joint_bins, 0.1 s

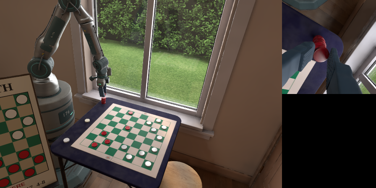R joints -30 23 140 48 18 -26, 316 227 796, -5 23 -97, -16 96 23, 28. Torso joints 104. Base. Camera 856 -853 1484, -21 84 -50, 96 28 7

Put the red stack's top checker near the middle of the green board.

136 129 126 118 129 135 53 128 128 128 128
